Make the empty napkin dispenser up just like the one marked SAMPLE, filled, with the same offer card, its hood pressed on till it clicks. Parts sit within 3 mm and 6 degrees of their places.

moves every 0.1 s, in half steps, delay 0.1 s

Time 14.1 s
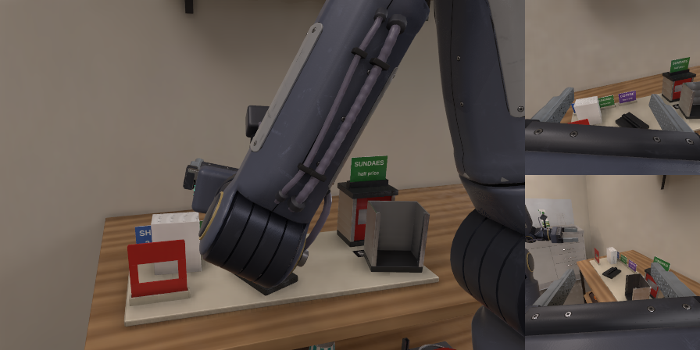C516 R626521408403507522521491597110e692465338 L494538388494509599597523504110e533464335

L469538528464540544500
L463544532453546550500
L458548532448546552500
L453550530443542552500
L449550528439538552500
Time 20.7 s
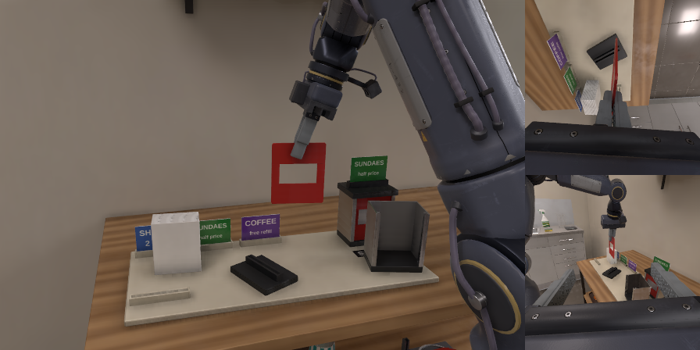C516 R626521409403507522521491597110e692465338 L522543434466594498507500400002e528470360

L629502533500508500500
L631504534501508498500e524518567
L625504533501508498500e528522568
L619506531501508498500
L608504526500506500500
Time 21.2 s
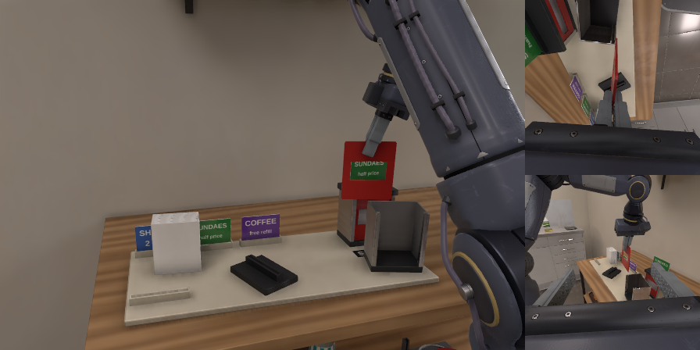C516 R626521409403507522521491597110e692465338 L552544442467594500500500400002e533474373

L585502521500504500500
L557500513500504500500
L528500505
hold
hold
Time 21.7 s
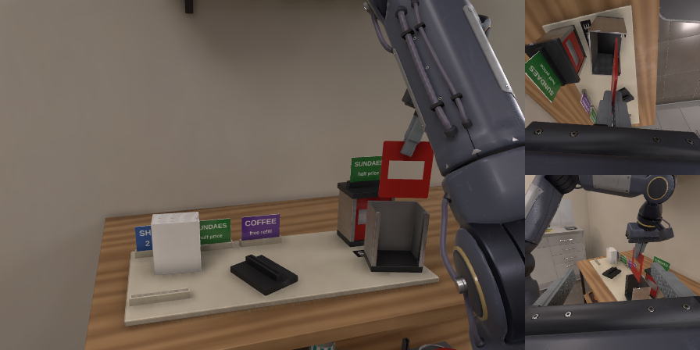C516 R626521408403507522521491597110e692465338 L568545446466594501497500400002e542477383

hold
hold
hold
L498498499
L496498498
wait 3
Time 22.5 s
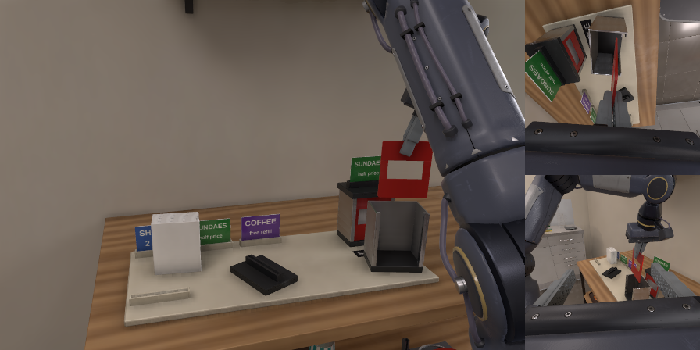C516 R626521409403507522521491597110e692465338 L568545446466594501497500400002e542477383

L503502484500500504500
L504506471501498509500
L503516473502498510500
L500524485501498507500
L498524495
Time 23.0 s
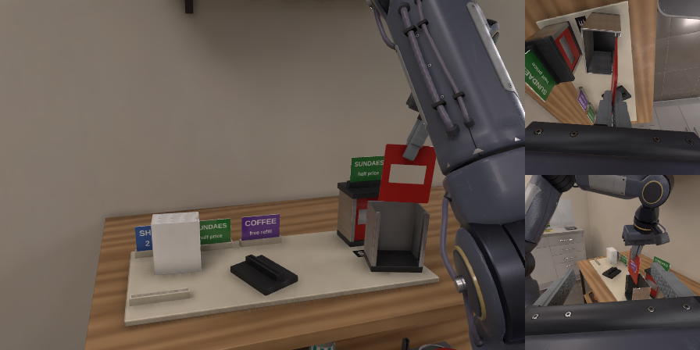C516 R626521408403507522521491597110e692465338 L568546442462592501498500400002e543476382

L499520497
L502514496
L503510497
L501512498499500497500
L496522498498500495500
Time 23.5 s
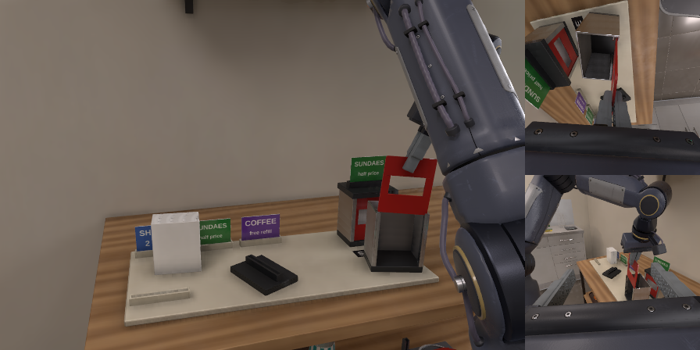C516 R626521408403507522521491597110e692465338 L569552442461592501498500400002e543477383

L493542497499500491500e482512507
L491558496500500489500e478516510
L493574497e485520520
L497578497
L499576497
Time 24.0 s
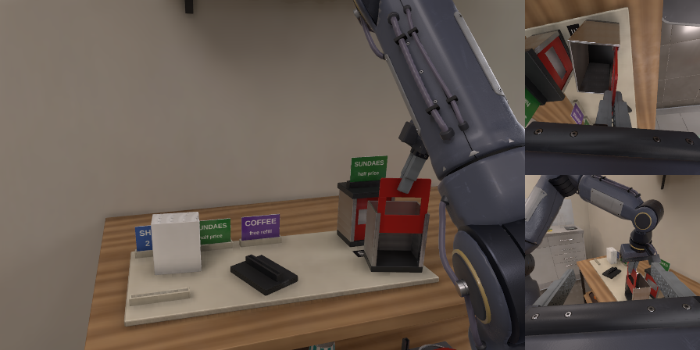C516 R626521408403507522521491597110e692465338 L567564442467594501498500400002e540480386

L499562497
L499542497
L499526497
L499514497
L499508497
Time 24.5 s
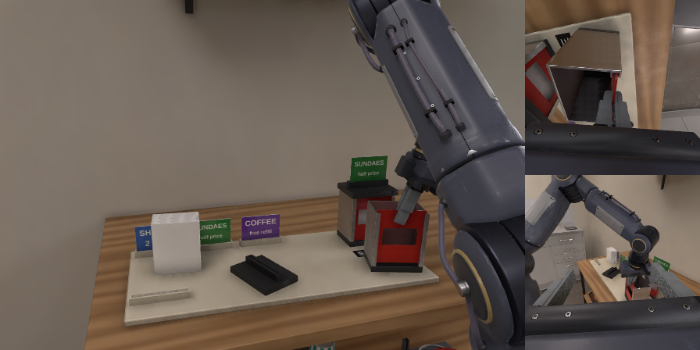C516 R626521409403507522521491597110e692465338 L567578442467594501498500400002e541484391

hold
hold
hold
L499500497500500500521
hold
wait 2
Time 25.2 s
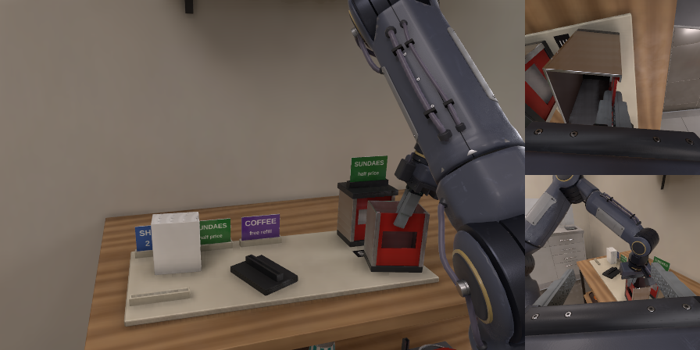C516 R626521409403507522521491597110e692465338 L567580442467594501498500400009e541485392

L501498498
hold
hold
hold
L499478497
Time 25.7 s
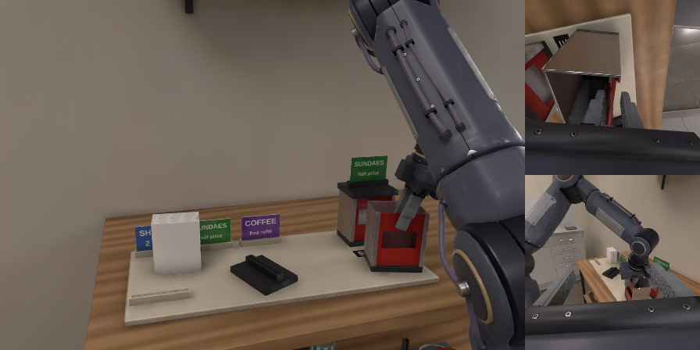C516 R626521409403507522521491597110e692465338 L567580442467594501498500400023e541485392

L498458499501502498540
L498444499502508496540
L491444501500520496540
L469446502498540490540e459480454
L440454503497558488540e439482439
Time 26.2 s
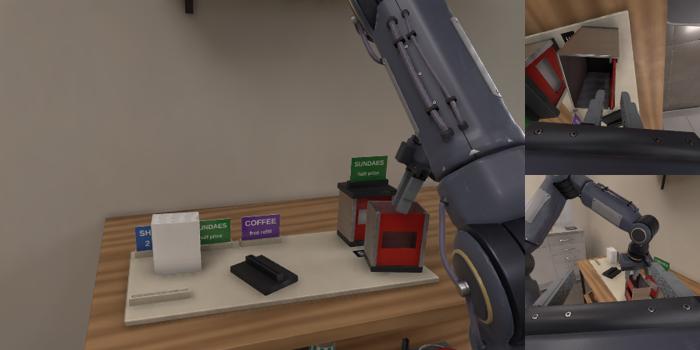C516 R626521408403507522521491597110e692465338 L566570442469595503491501400027e539480386

L412468504494572484538e428486428
L396480504492584483500e430492429
L391494502488586482500e436504445
L384500501485590485500e439516459
L385508499483590489500e443528480
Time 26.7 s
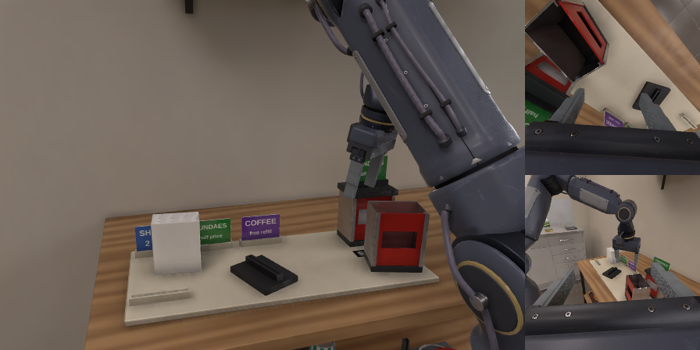C516 R626521408403507522521491597110e692465338 L544563443488599511433500426079e522478369

L385510499482588490500e447538497
L386512497481586494500e450544509
L382512496479590498500e455552520
L384514497480588500500e461552525
L384514497481588505500e468552530
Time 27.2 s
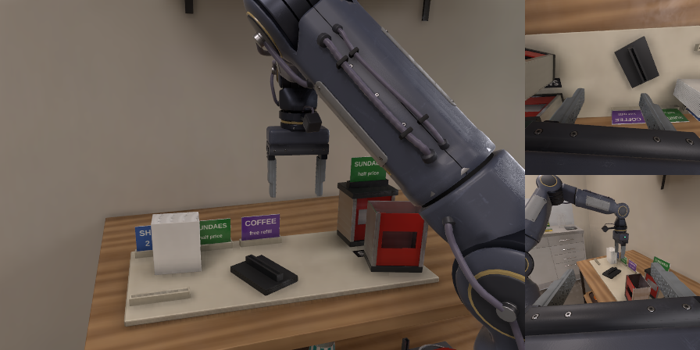C516 R626521409403507522521491597110e692465338 L514565443500600498400500497079e508488369

L382514498481588509500
L375514497482590512500
L379512499483588515500
L378510501486588518500
L383508505490584519500
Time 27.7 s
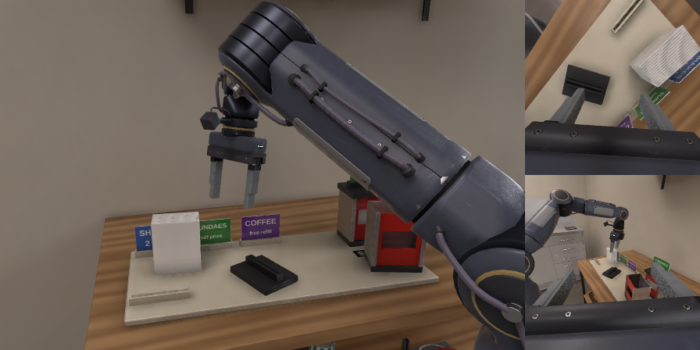C516 R626521409403507522521491597110e692465338 L482569443487598485427501569079e502500375

L394504505492576518500e483522495
L418500504496560516500
L444498504497542512500
L472494504500522506500
hold
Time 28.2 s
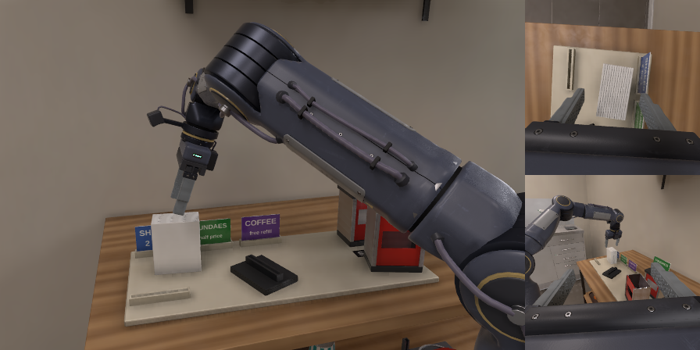C516 R625521408403507522521491597110e692465338 L457571444467594492478501598079e498504374

L500498500501502503500
L503498499
hold
L503500499500500500496
L504514500
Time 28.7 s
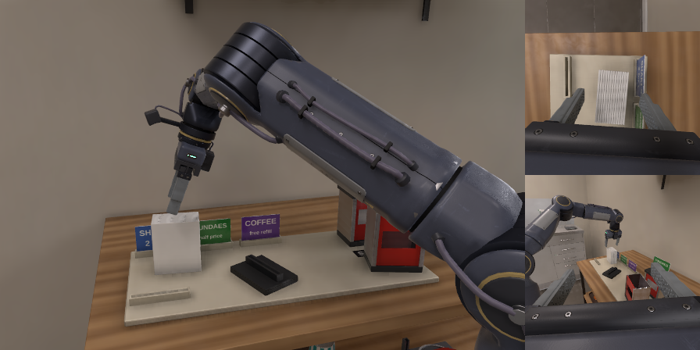C516 R626521409403507522521491597110e692465338 L456571445465594493482500598079e498504374

L504528500502500501500
L503536497
L503532497
L503518499
hold
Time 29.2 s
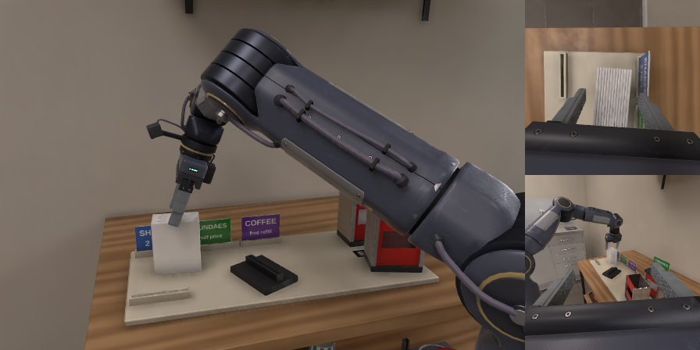C516 R626521408403507522521491597110e692465338 L457578445465594494482500598075e497506374

L501498498
L501498498500500500460
L501498498500500500460
L503498499500500500460
hold
L503496497500500500460
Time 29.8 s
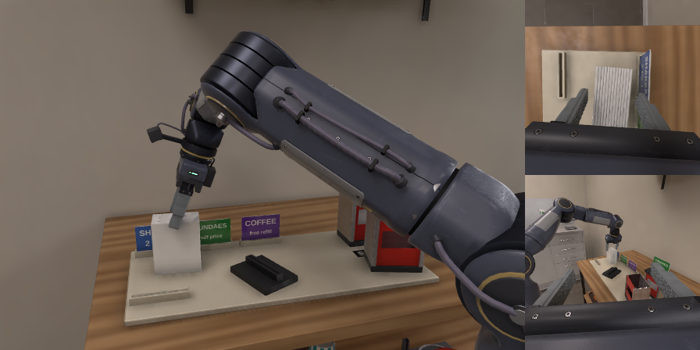C516 R626521409403507522521491597110e692465338 L457579445465594494482500598062e497507374

L502498496500500500460
L501498498500500500490
L501498498500500500490
L501498498500500500490
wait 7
L503498497
hold
hold
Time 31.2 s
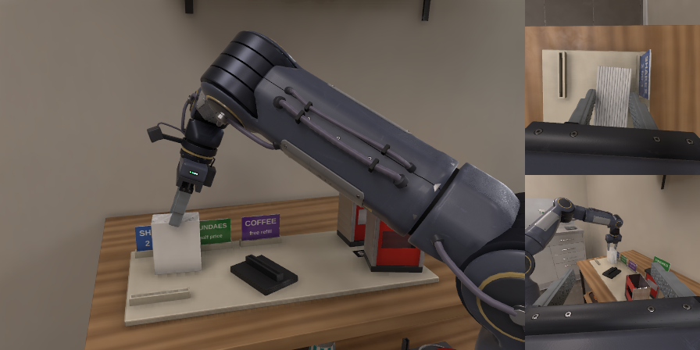C516 R626521409403507522521491597110e692465338 L457579445465594494482500598048e497506374

hold
L503476499
L504452500
L513418501500502500500
L526402500500504500500e517464490
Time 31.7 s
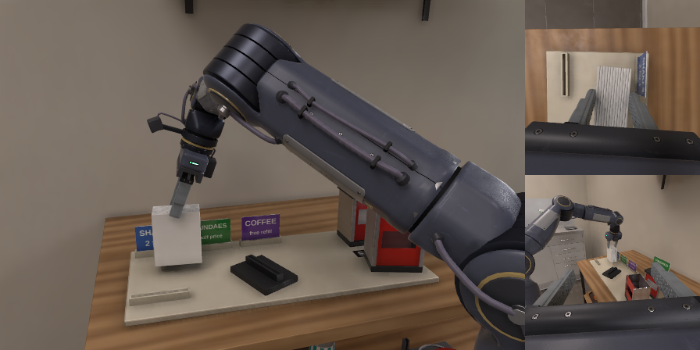C516 R625521409403507522521491597110e692465338 L457572445466594494482500598048e498505374

L552392505502504501500e524456490
L578394507500506500500e532452492
L602412511500506500500e536454498
L615428512500504500500e537460500
L623446513500504500500e536468507
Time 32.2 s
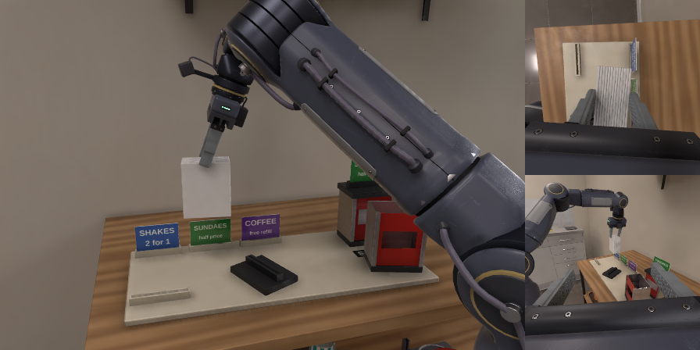C516 R626521408403507522521491597110e692465338 L478546448465594496487499599048e507491372

L627460512500506500500e534476512
L632472512498506499500e533482518
L633478513500504500500e533486525
L633486513500504500500e533492529
L633492513500506500500e536498537
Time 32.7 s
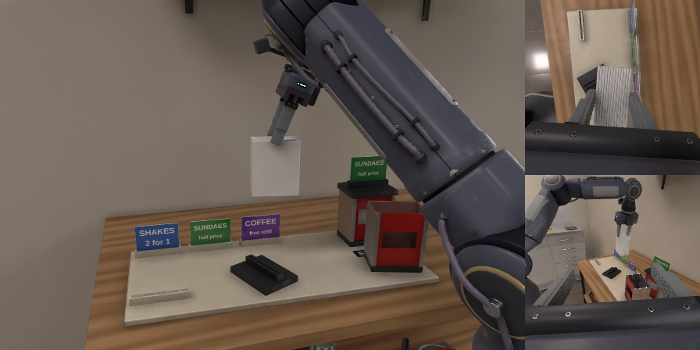C516 R626521409403507522521491597110e692465338 L509539451464593498491499600048e514487375

L632496512500506500500e539504542
L633498513501506498500
L633500513501506498500
L633502513
L635504514500504500500
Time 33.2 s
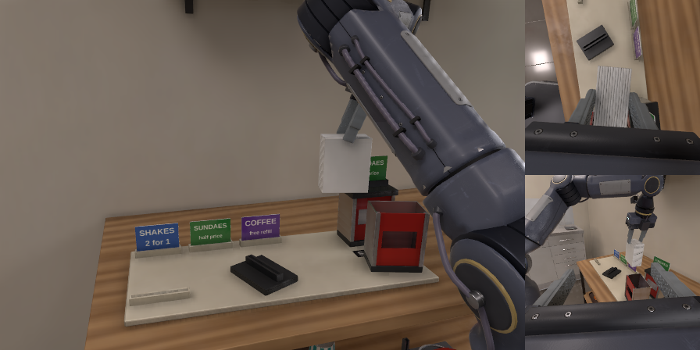C516 R626521409403507522521491597110e692465338 L544539455465594499496499600048e525487386

L633504513500506500500e581508549
L623504513500506500500e582508541
L611502510500504500500e584504533
L590502508501504498500e570506525
L559500505e546506515
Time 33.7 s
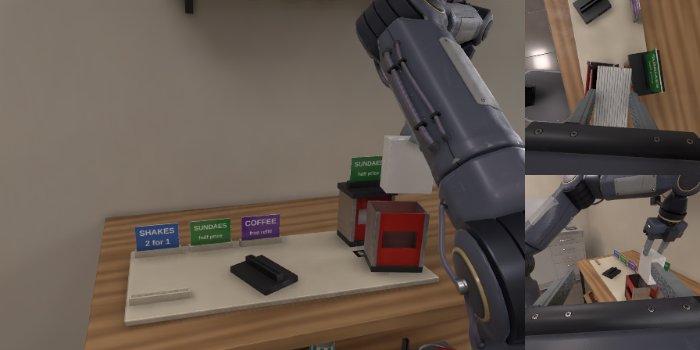C516 R626521409403507522521491597110e692465338 L576540459464593500500500600048e545489397

L528500501
L509498499500500500500
hold
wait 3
L497498497
hold
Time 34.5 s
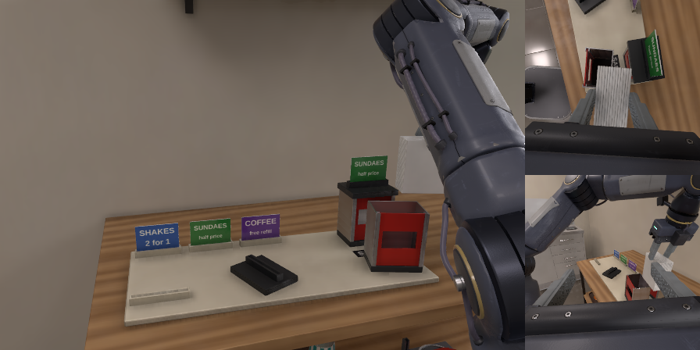C516 R626521409403507522521491597110e692465338 L582541459465594501501500600048e552490399

L496498498
hold
hold
hold
L480496485
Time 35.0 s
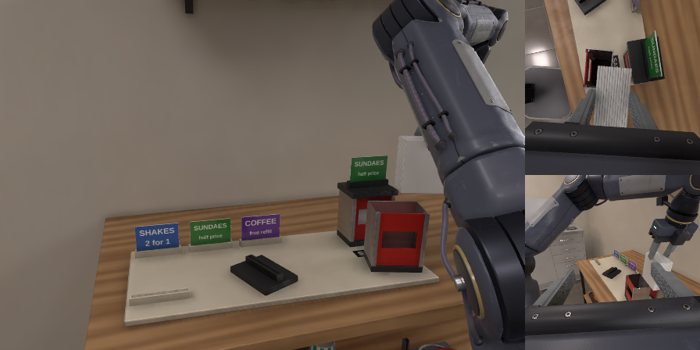C516 R626521409403507522521491597110e692465338 L582541459465594501501500600048e551490399

L460496472
L440498462
L435506459
L452518469
L475528483
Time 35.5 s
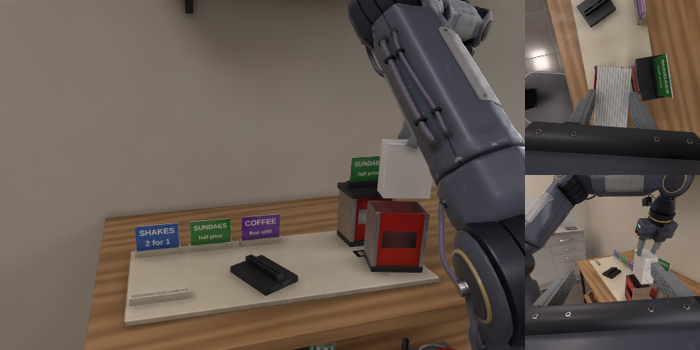C516 R626521408403507522521491597110e692465338 L569542452465594501501499600048e541485392

L494530493
L499528497
L499532497
L499538497
L501552498e491518516
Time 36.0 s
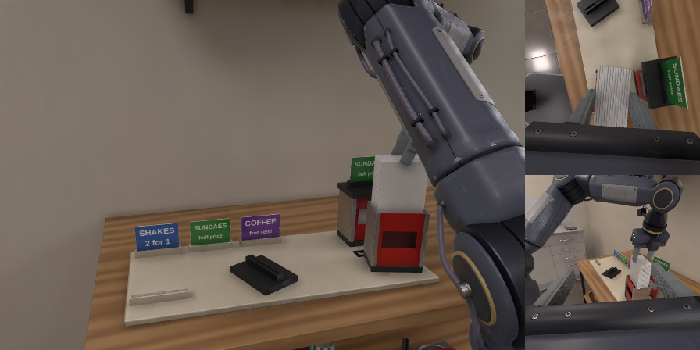C516 R626521409403507522521491597110e692465338 L568550451465594501501500600048e538485391

L501564498e491524520
L499572497
L499568497
L501556498
L501538498
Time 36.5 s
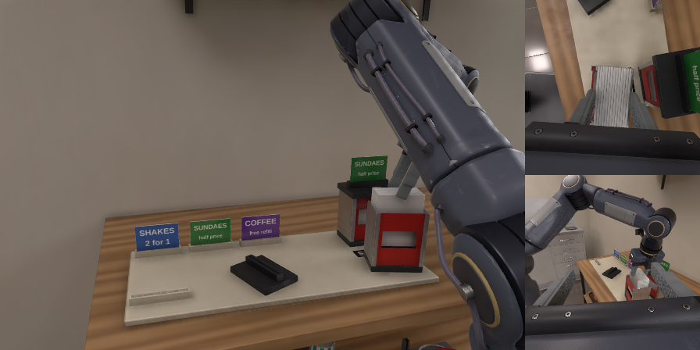C516 R626521409403507522521491597110e692465338 L568567451465594501501500600048e536490396

L499524497
L499512497
L499504497
hold
hold
hold
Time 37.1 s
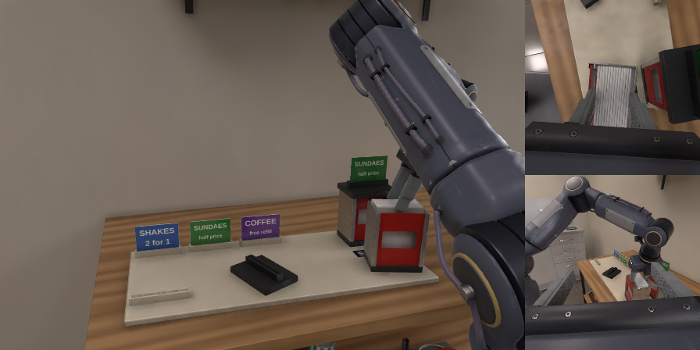C516 R626521408403507522521491597110e692465338 L568572451465594501501500600048e536492397

L500500500500500500517
hold
hold
hold
hold
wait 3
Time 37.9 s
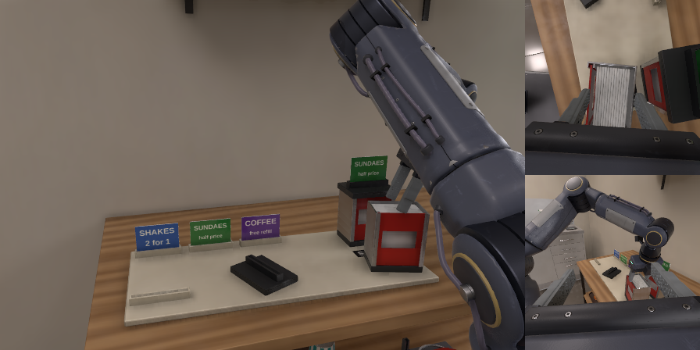C516 R626521408403507522521491597110e692465338 L568572451465594501501499600064e537492397

L496480498500504500515
L490458498500508500500
L473448493500514500500
L450456485500522500500
L417476480499530497500e440476442
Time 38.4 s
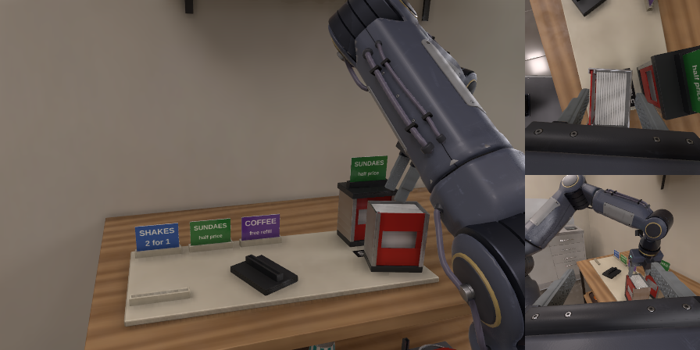C516 R626521409403507522521491597110e692465338 L566566451465594503507500600073e535489394

L393496476499534497500e428478428
L379518473501538498500e431480423
L382532472500540500500e441484423
L384544472500540500500e450492429
L385552473500540500500e455498437
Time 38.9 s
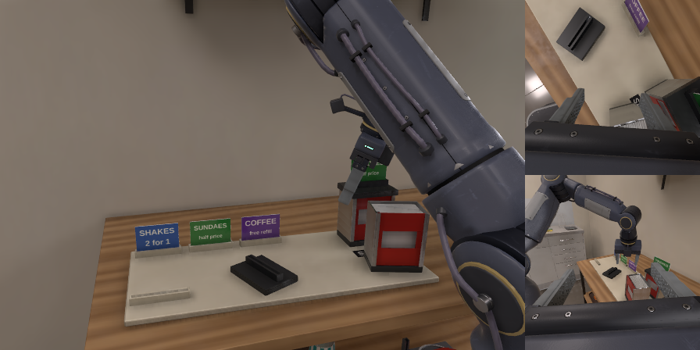C516 R626521408403507522521491597110e692465338 L539567445469594513538500593079e519483375

L390558473500540500500
L394564475500540500500
L402568476498538499500
L416566478498534499500
L439552485500526500500
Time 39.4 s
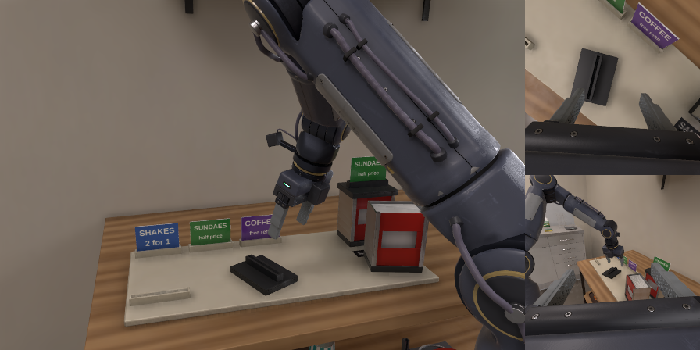C516 R626521408403507522521491597110e692465338 L510583439476594522568500573079e508485362

L461536490502518501500
L479518493
L495504496500502500500
hold
L503498499
